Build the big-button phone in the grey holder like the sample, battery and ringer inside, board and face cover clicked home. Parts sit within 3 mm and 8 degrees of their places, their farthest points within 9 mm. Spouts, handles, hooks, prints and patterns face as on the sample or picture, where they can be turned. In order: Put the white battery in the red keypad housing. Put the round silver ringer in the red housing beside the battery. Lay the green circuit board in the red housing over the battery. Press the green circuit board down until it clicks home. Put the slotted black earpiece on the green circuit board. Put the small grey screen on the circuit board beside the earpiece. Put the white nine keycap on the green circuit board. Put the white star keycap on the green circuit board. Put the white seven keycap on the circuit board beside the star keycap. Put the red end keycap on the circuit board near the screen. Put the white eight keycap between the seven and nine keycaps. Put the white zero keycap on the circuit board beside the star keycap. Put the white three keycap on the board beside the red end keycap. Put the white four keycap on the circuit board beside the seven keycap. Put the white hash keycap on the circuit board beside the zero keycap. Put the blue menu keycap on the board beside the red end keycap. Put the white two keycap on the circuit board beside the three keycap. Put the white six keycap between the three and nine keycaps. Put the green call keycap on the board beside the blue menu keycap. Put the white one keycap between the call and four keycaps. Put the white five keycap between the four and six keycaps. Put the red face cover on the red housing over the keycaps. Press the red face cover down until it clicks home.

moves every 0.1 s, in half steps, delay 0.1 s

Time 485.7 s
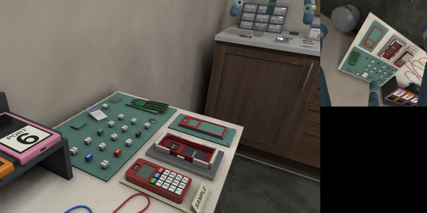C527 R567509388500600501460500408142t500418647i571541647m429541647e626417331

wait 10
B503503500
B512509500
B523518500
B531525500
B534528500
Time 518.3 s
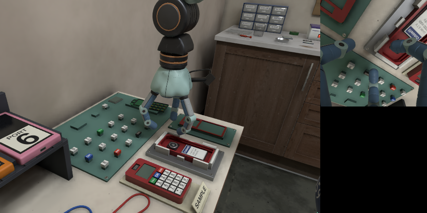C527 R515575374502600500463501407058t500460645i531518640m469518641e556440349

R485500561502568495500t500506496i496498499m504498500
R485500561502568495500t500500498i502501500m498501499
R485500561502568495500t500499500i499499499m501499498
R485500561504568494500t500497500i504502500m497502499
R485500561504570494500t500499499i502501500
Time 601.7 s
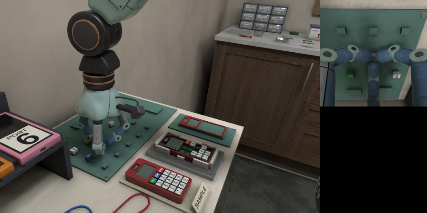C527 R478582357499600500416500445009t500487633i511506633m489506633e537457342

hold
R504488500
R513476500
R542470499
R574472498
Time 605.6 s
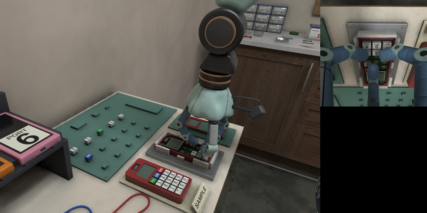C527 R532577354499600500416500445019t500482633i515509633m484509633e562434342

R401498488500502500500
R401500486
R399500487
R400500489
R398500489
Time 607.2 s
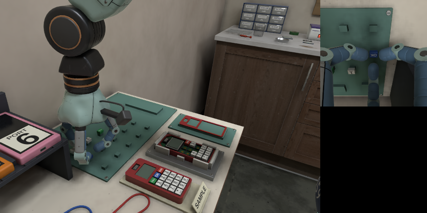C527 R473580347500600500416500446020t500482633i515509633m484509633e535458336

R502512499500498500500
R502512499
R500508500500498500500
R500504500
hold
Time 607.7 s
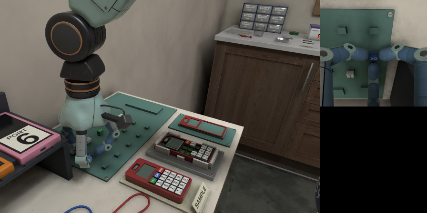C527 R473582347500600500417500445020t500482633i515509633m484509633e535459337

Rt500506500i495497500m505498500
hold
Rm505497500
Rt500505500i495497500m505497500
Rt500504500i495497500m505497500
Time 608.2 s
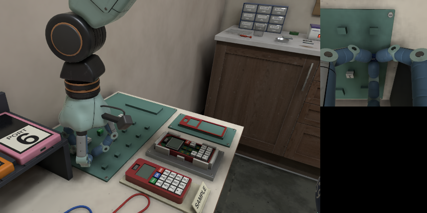C527 R473582347499600500417500445009t500488633i511506633m489507633e535459337

Rt500501498i497498497m503498497
Rt500503496i494497494m506497494
R500504500i493497494
hold
Ri494497496m506497496
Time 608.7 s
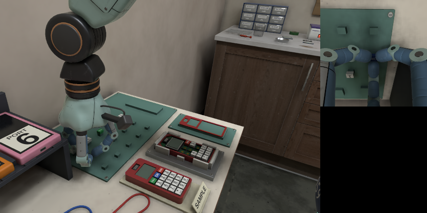C527 R473582347499600500417500445009t500488633i511506633m489506633e535459337

hold
hold
R503490501
R510480503
R533472507
R558470512
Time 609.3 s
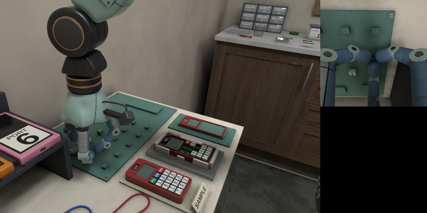C527 R475580348499600500417500445009t500488633i511506633m489507633e536457337

R581478516
R597490519
R599498518499502498500
R600500520
R600500520
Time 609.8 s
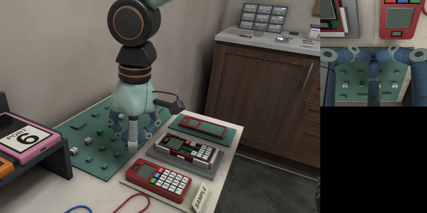C527 R498576352499600500416499445009t500488633i511506633m489507633e547444339

R599500518
R592502517
R578504515
R556506511
R533506507
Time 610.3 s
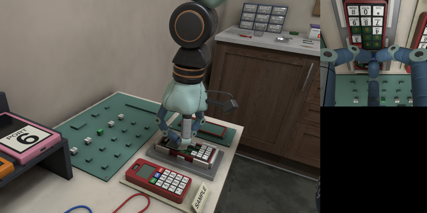C527 R523577357499600500416499445009t500488633i511506633m489507633e559436342

hold
R503502501
hold
hold
R500506500
R500512500i493497495m505496496
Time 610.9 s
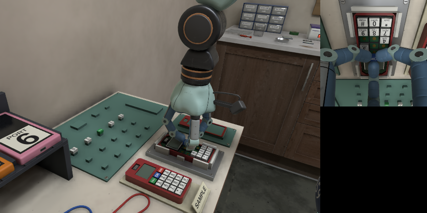C527 R525577357500600500416500445009t500488633i511506633m489507633e559436343

R498512501
R498508501
R500504500
hold
hold
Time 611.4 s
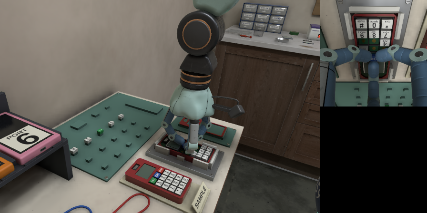C527 R525580357500600500416500445009t500488633i511506633m489506633e557438344

Rt500502499i497499498m503498499
Rt500500501i499500500m501500500
Rt500498500i502501500m498501500
Rt500497500
hold
hold
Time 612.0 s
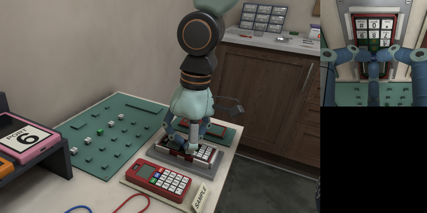C527 R525580357500600500416500445012t500486633i512506633m488507633e557438344

R496498501t500496500i503502500m497502500
R490492508t500496500
R475490520m498501500
R458492535t500499500
R439494549t500501500
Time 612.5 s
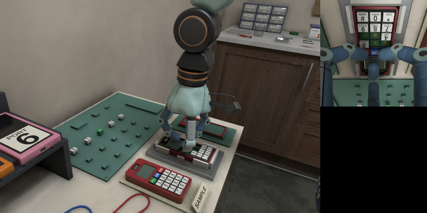C527 R523578359500600500416500445020t500481633i515508633m485509633e557438344

R429498557
R423500563
R421500564501498502500
R423500563
R423500563
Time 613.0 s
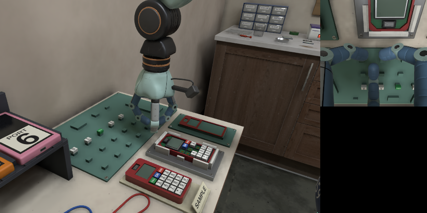C527 R504578375500600500417500445019t500482633i515509633m485509633e550446350

R426502560
R433506555
R451510540
R469512525
R485510512
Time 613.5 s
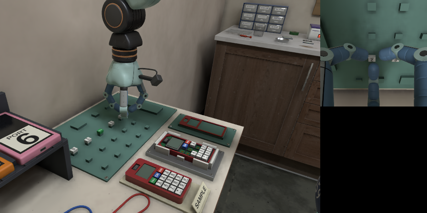C527 R486579390500600500417500445019t500482633i515509633m485509633e542459357

hold
hold
hold
R500506500
R500512500500502500500
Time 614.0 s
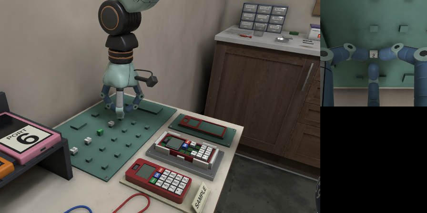C527 R484580391500600500417500445019t500482633i515509633m485509633e541461358

R500514500
R500510500500502500500
R500506500
hold
hold
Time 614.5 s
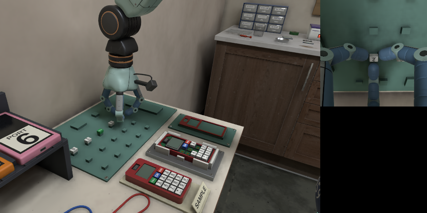C527 R484582391500600500416500446019t500482633i515509633m485509633e540463359

Rt500505500i495498500m504497500
hold
Rt500505500i495497500m505498500
Rt500505500i495497500m505498500
Rt500500499i498499499m502499499
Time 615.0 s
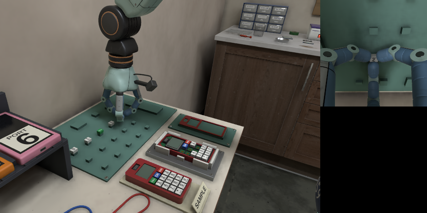C527 R484582391500600500416500446011t500487633i511507634m488507633e540463359

Rt500502497i496497496m504498496
Rt500502497i495497495m505497495
hold
Rt500504498
Rm504497497
Rt500503498i497499498m503497498
Ri497498498
Ri496498497m504497497
R501494497t500504498i496497497m505497497
R505484496
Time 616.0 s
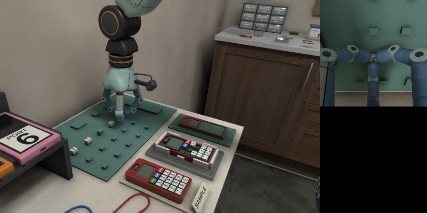C527 R484582391500600500416500446009t500487632i510506632m489506632e540463359

R518476485
R541472467
R563476451
R577488439
R582496433
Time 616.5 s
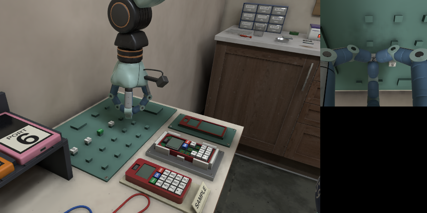C527 R492577385499600500416500446009t500487632i510506632m489506632e546453355

R582500433
R582500435499498498500
R582500435
R579500436
R574500440
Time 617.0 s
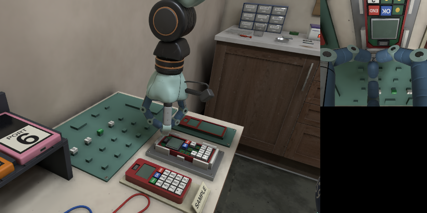C527 R517577365499600501416500445009t500487632i510506632m489506632e557438345

R558502455
R537504469
R520504484
R507502495
hold
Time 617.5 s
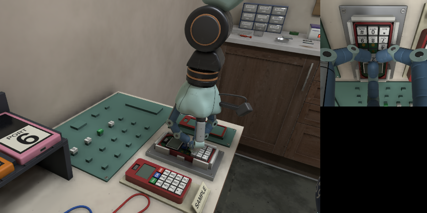C527 R528577356500600500416500445009t500487632i510506632m489506632e560435342

hold
hold
R500506500
R498510501
R498512501
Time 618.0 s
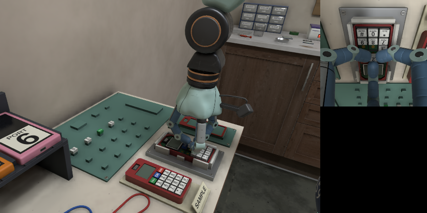C527 R528578356500600500416500445009t500487632i510506632m489506632e559436342

R500510500
hold
hold
hold
Rt500502499i498498499m503498498
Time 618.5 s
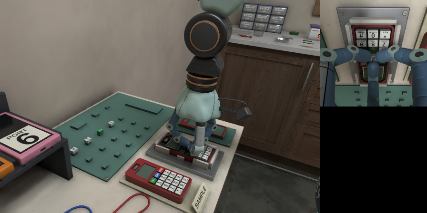C527 R528580356500600500416500445009t500487632i510506632m489506632e558437343

Rt500501500i499500500m501500500
Rt500498500i502501500m498501500
Rt500497500i503502500m497502500
hold
hold
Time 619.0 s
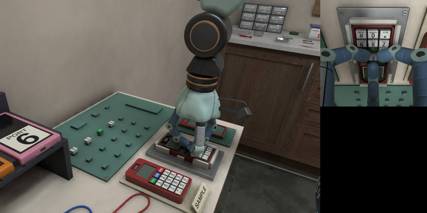C527 R528580356500600500416500445013t500485633i512507632m487507632e558437343

R497498503t500498500i503501500m498502500
R488492507t500498500i502501500
R470488516m499501500
R448490526
R431496537
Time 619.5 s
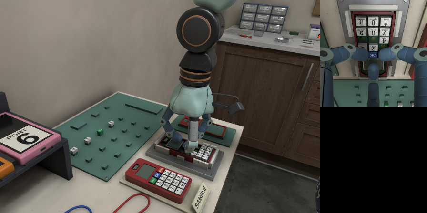C527 R521578359500600500416500445019t500483633i515509633m485509632e557438344

R416498544
R409500547
R409500547
R411500547
R409500547
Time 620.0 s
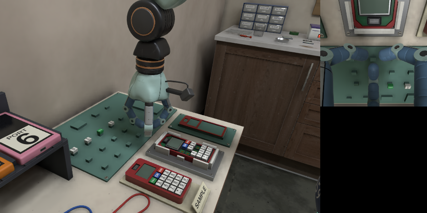C527 R500577370500600500416500445019t500482633i515509633m485509632e550445348

R413502546
R421506540
R439510532
R463512520
R482510509
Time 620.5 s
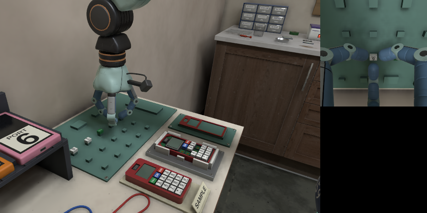C527 R480579381500600500416500445019t500482633i515509633m485509632e540459353

R494506502
hold
hold
R500506500
R500512500
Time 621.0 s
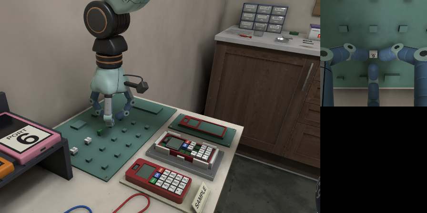C527 R479580381500600500416500445019t500482633i515509633m485509632e539461353

R500512500
R500510500
hold
hold
Rt500505500i496498500m504498500
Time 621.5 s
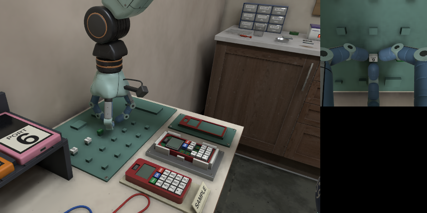C527 R479582381500600500416500445019t500482633i515509633m485509632e538463354

hold
Rt500505500i496498500m504498500
Rt500504500i496497500m504498500
Rt500504500i496497500m504498500
Rt500500499i499499499m501499499
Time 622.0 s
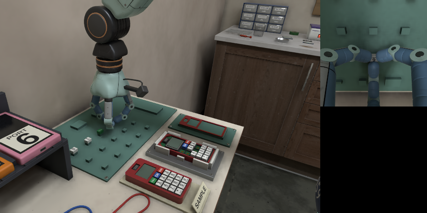C527 R479582381500600500416500445009t500488633i511506633m489507633e538463354

Rt500502498i496498497m504498497
Rt500503497i494497495m506496495
Rt500504497m506497496
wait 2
R504490499
R513478495
R537470484
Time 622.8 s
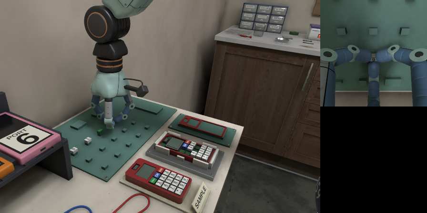C527 R479581381500600500416500445009t500488633i511506633m489507633e539460353

R564472472
R587482463
R598494459
R599498456
R601500456
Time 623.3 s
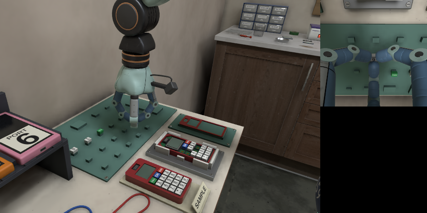C527 R497576373499600501416500445009t500488633i511506633m489507633e548448349

R599500456
R600500458
R594500460m505496496
R583502464
R558504474
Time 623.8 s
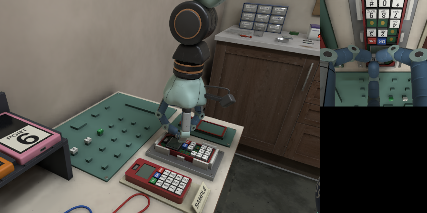C527 R524576362499600501416500445009t500488633i511506633m489507633e559436344

R535504485
R514504492
R504502499498502501500
hold
R500500500500500500500
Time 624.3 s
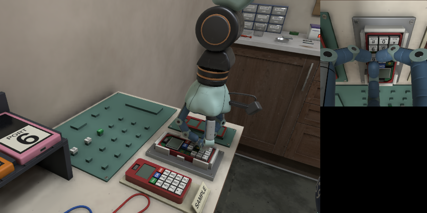C527 R533577358499600500416499446009t500488633i511506633m489507633e562434343

hold
hold
R498506501
R498510501
R500510500
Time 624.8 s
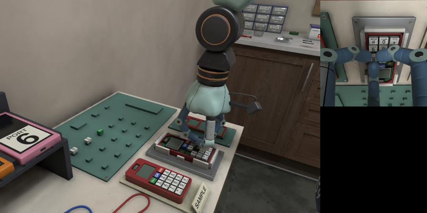C527 R533578358499600500416499446009t500488633i511506633m489507633e562435344

R500508500
hold
R500502500m505495496
hold
hold
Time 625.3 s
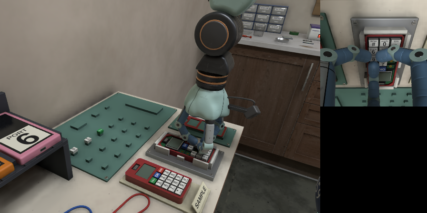C527 R533580358499600500416499446009t500488633i511506633m489507633e560436344

Rt500503498i496498497m504496497
Rt500501499i499499499m502500499
Rt500499500i501501500m500502500
Rt500497500i502501500m498502500
Rm498502500
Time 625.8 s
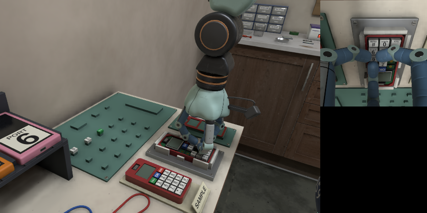C527 R533580358499600500416499446009t500487633i511506633m489506633e560436344

Ri502501500
R498498501t500497500i503502500m497502500
R490494502i503502500
R476490505m498501500
R449490513
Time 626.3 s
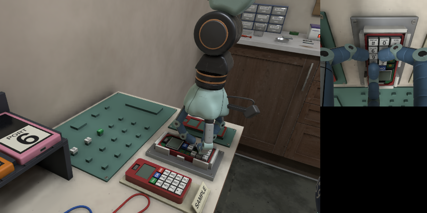C527 R532579358499600500416499446018t500483633i514508633m485509633e560436344

R423494518
R404498523
R396500524
R394500525
R396500524
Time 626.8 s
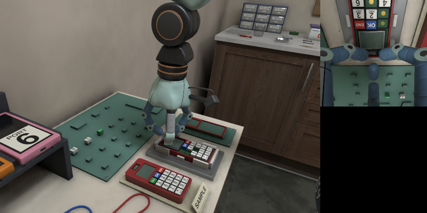C527 R511577363500600500416500446020t500482633i515509633m485509633e553441345

R394500525
R393500523
R402504522
R412506521
R441510514
